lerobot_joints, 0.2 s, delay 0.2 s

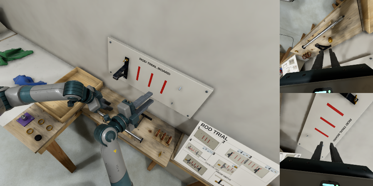R joints 23 -5 -50 116 -55 -77 112, 647 20 372, 99 -14 -4, 9 40 91, 31. L joints 32 47 -42 127 42 -79 29, 578 206 195, 50 -27 -82, 48 88 0, 25. Torso joints 909. Base. Camera 231 -115 951, 56 25 -79, 56 -82 14
{"right_j1.pos": 22.6, "right_j2.pos": -4.7, "right_j3.pos": -50.1, "right_j4.pos": 115.8, "right_j5.pos": -55.2, "right_j6.pos": -76.9, "right_j7.pos": 111.6, "right_grip.pos": 24, "left_j1.pos": 31.6, "left_j2.pos": 46.7, "left_j3.pos": -42.2, "left_j4.pos": 127.2, "left_j5.pos": 42.0, "left_j6.pos": -78.7, "left_j7.pos": 29.1, "left_grip.pos": 19, "t1.pos": 909.4, "forward.pos": 0.0, "left.pos": 0.0, "turn_left.pos": 0.0}

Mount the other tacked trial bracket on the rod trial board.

{"right_j1.pos": 23.3, "right_j2.pos": 0.4, "right_j3.pos": -50.7, "right_j4.pos": 118.5, "right_j5.pos": -46.7, "right_j6.pos": -83.7, "right_j7.pos": 94.9, "right_grip.pos": 24, "left_j1.pos": 31.6, "left_j2.pos": 46.7, "left_j3.pos": -42.2, "left_j4.pos": 127.2, "left_j5.pos": 42.0, "left_j6.pos": -78.7, "left_j7.pos": 29.1, "left_grip.pos": 19, "t1.pos": 909.3, "forward.pos": 0.0, "left.pos": 0.0, "turn_left.pos": 0.0}
